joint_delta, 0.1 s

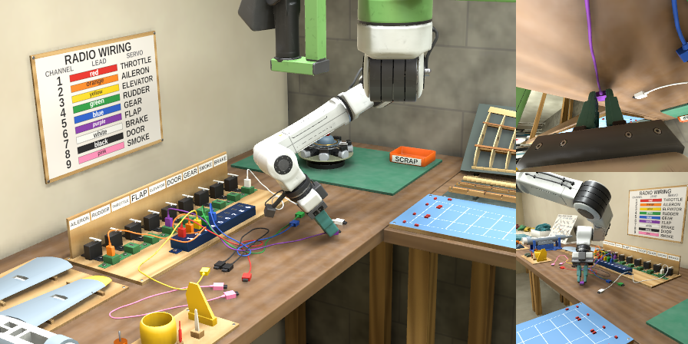R joints 63 78 -123 114 -113 101 5, 571 -136 31, -32 -47 -82, 82 -57 0, 17. Torso joints 506. Base. Camera -406 1360 756, 59 -74 -31, -79 -61 -3

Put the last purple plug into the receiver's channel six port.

R494550523545537478495483 T501 B500500500
